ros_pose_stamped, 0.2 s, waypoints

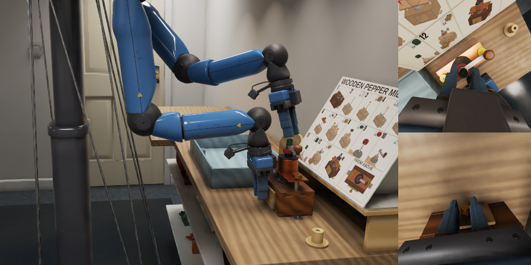R 446 -258 40, 10 0 -100, 0 100 0, 23. L 526 -259 226, 21 -22 -95, -71 -71 1, 28. Base. Camera 43 -1396 505, 18 96 -23, 98 -18 2
right_pose: {position: {x: 0.4465, y: -0.2581, z: 0.0403}, orientation: {x: -0.002, y: 0.999, z: 0.002, w: 0.048}}
right_gripper: {position: 0.0234}
left_pose: {position: {x: 0.5265, y: -0.2593, z: 0.2260}, orientation: {x: 0.913, y: -0.378, z: 0.140, w: 0.061}}
left_gripper: {position: 0.0278}
base: {forward: 0.0000, left: 0.0000, turn_left: 0.000}

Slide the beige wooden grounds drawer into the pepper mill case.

right_pose: {position: {x: 0.4429, y: -0.2590, z: 0.0484}, orientation: {x: -0.008, y: 0.999, z: 0.001, w: 0.048}}
right_gripper: {position: 0.0336}
left_pose: {position: {x: 0.5378, y: -0.2199, z: 0.2268}, orientation: {x: 0.916, y: -0.374, z: 0.134, w: 0.058}}
base: {forward: -0.0001, left: -0.0002, turn_left: 0.000}
